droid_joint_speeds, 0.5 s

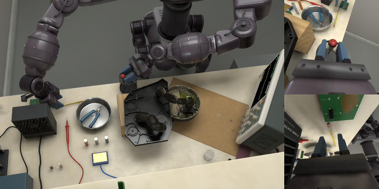R joints 88 94 -98 57 142 -75 -129, 610 -675 42, -4 37 -93, -99 -12 0, 35. L joints 116 10 -91 84 -152 26 -111, 565 -369 109, 23 -85 -47, -96 -26 0, 30. Torso joints 127. Camera 1289 -452 1138, -51 11 -85, 17 99 3

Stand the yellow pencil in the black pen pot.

[0.00, 0.00, 0.00, 0.00, 0.00, 0.00, 0.00, 0.63, 0.04, 0.51, 0.07, 0.67, 0.02, 0.17, 0.03, 0.68, 0.000]
